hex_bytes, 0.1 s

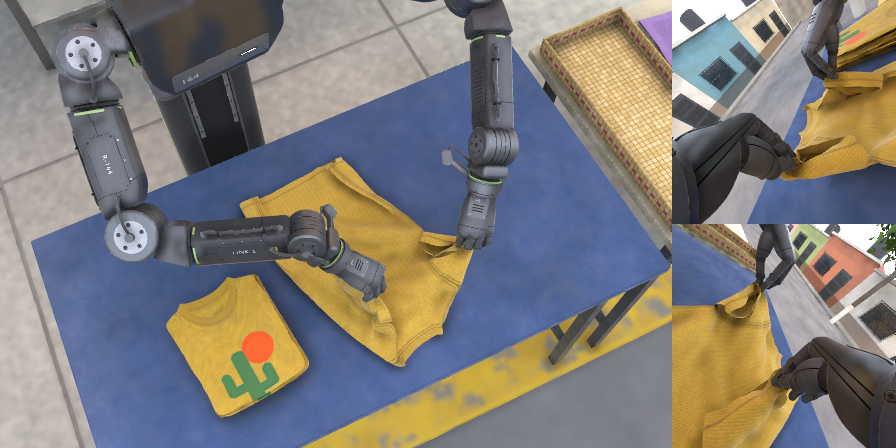R 12 1380 547, 9 100 -3, 94 -9 -33, 0, tips 13 44 103, 19 40 105, 1 45 107, -11 39 102, -23 40 92. L 189 1357 621, -4 99 -13, 26 14 96, 0, tips 13 -35 104, 18 -43 106, 3 -38 106, -10 -38 102, -23 -40 91. Base. Camera 2268, -4 90 44, 100 4 0

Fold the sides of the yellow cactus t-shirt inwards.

78B7C07927ED8057D4FFF8008008008008008008008008008008008008008008008037FC805800800800FFF800800800800800800800800800800800800800800800800800800
